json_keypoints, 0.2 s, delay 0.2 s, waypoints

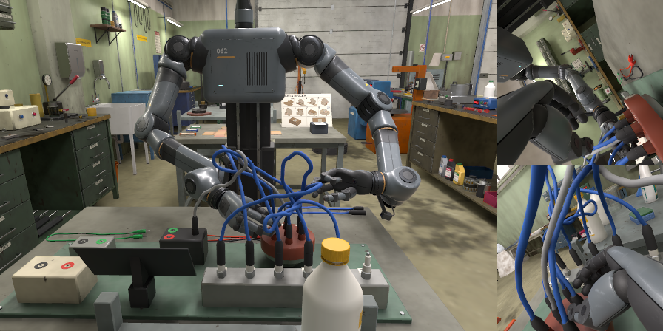R 571 104 127, -4 91 -42, 100 6 3, 22, tips 16 27 123, 25 67 125, 6 66 124, -13 40 67. L 476 230 163, 66 -75 -6, 74 66 -12, 22, tips 17 -28 124, 25 -66 125, 6 -66 124, -13 -40 66. Base. Camera 1281 106 473, -96 -8 -28, -8 100 -1
{"right": {"points": [575.2, -5.1, 177.1, 549.4, 102.7, 126.6, 591.7, 105.1, 127.7], "thumb": [16.2, 27.3, 123.0], "index": [25.3, 66.6, 124.6], "middle": [5.6, 65.8, 124.2], "ring": [-13.1, 40.1, 66.6]}, "left": {"points": [397.2, 319.7, 170.2, 492.0, 243.8, 160.1, 460.9, 216.0, 165.1], "thumb": [16.9, -27.7, 123.6], "index": [25.3, -66.2, 124.6], "middle": [5.6, -66.3, 124.5], "ring": [-13.1, -40.4, 66.2]}, "base": [0.0, 0.0, 0.000]}

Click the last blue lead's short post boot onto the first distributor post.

{"right": {"points": [574.4, -3.2, 177.0, 548.3, 104.6, 126.4, 591.2, 107.0, 127.6], "thumb": [16.2, 27.1, 123.0], "index": [25.1, 66.9, 124.3], "middle": [5.6, 65.7, 124.3], "ring": [-13.1, 40.0, 66.7]}, "left": {"points": [397.1, 320.8, 170.0, 492.3, 245.3, 160.0, 460.6, 216.9, 165.3], "thumb": [17.2, -27.0, 123.5], "index": [25.7, -66.7, 124.7], "middle": [5.6, -66.9, 124.1], "ring": [-13.3, -40.7, 66.1]}, "base": [0.0, 0.0, 0.001]}
